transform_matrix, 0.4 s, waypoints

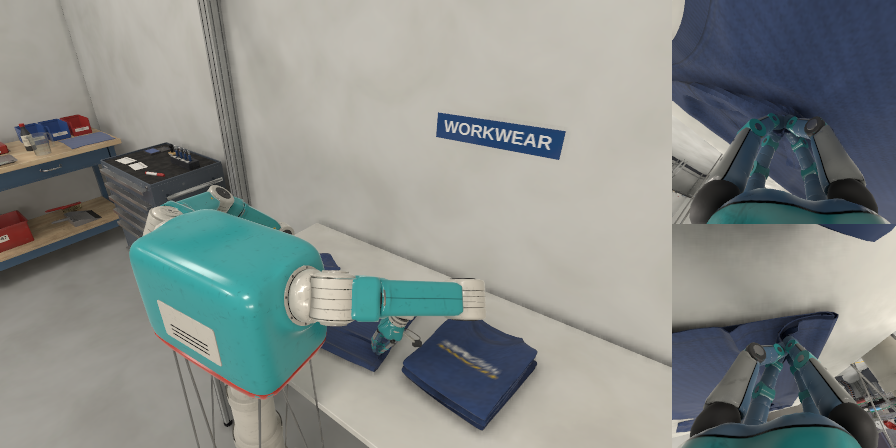R 357 -211 35, -23 35 -91, -65 64 41, 0, tips 0 -2 121, 8 0 128, 0 11 127, -6 0 127. L 445 294 35, -32 0 -95, 93 18 -32, 1, tips 0 7 123, 6 0 124, 0 -8 125, -11 0 124. Base. Camera -490 -671 1014, 71 51 -48, 56 -83 -4
right matrix: -0.723 -0.652 -0.229 0.357 -0.686 0.639 0.348 -0.211 -0.080 0.409 -0.909 0.035; gripper: 0.000; thumb: 0.000 -0.002 0.121; index: 0.008 0.000 0.128; middle: 0.000 0.011 0.127; ring: -0.006 0.000 0.127
left matrix: -0.171 0.930 -0.324 0.445 0.984 0.180 -0.003 0.294 0.056 -0.320 -0.946 0.035; gripper: 0.001; thumb: 0.000 0.007 0.123; index: 0.006 0.000 0.124; middle: 0.000 -0.008 0.125; ring: -0.011 0.000 0.124
base: 0.000 0.000 0.000

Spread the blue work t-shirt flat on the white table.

right matrix: -0.721 -0.685 -0.104 0.341 -0.667 0.647 0.368 -0.212 -0.185 0.335 -0.924 0.052; thumb: 0.000 0.018 0.106; index: -0.035 0.000 0.094; middle: 0.000 -0.028 0.093; ring: 0.034 0.000 0.094
left matrix: -0.215 0.962 -0.171 0.416 0.976 0.205 -0.073 0.296 -0.035 -0.182 -0.983 0.063; gripper: 0.000; thumb: 0.000 -0.017 0.105; index: -0.028 0.000 0.094; middle: 0.000 0.026 0.095; ring: 0.023 0.000 0.097
